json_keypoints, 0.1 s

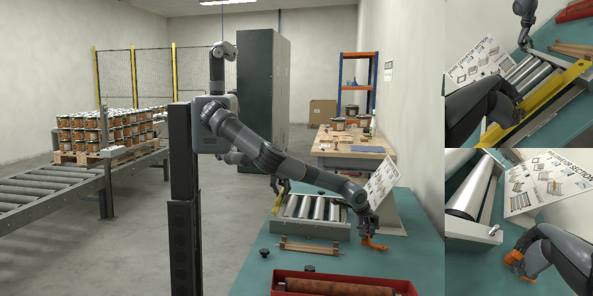R 678 -185 43, 8 -6 -99, 61 79 0, 23, tips 17 27 124, 25 67 125, 6 66 125, -13 41 67. L 337 55 123, 4 -1 -100, -98 20 -4, 6, tips 18 -38 122, 25 -60 124, 6 -59 123, -14 -43 57. Base. Camera 354 -1618 666, -17 97 -19, 99 17 -1
{"right": {"points": [667.9, -177.5, 162.8, 665.0, -201.9, 43.4, 691.0, -168.2, 43.5], "thumb": [17.0, 27.5, 123.8], "index": [25.3, 67.0, 124.5], "middle": [5.6, 66.1, 124.9], "ring": [-13.1, 40.5, 66.8]}, "left": {"points": [332.3, 55.6, 242.6, 324.6, 57.3, 122.1, 349.6, 52.1, 123.2], "thumb": [17.8, -37.8, 121.8], "index": [24.7, -60.5, 123.8], "middle": [5.6, -59.2, 123.4], "ring": [-13.6, -43.0, 56.8]}, "base": [0.0, 0.0, 0.000]}

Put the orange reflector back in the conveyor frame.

{"right": {"points": [666.8, -177.4, 161.2, 666.3, -198.9, 41.8, 687.6, -170.7, 41.9], "thumb": [17.1, 31.5, 123.8], "index": [24.7, 62.7, 124.4], "middle": [5.6, 61.5, 124.8], "ring": [-13.2, 40.5, 66.9]}, "left": {"points": [332.3, 55.4, 237.7, 327.4, 56.7, 117.3, 347.0, 52.7, 118.2], "thumb": [22.1, -66.0, 107.7], "index": [23.7, -43.7, 116.8], "middle": [5.6, -43.1, 114.4], "ring": [-13.5, -43.1, 56.8]}}
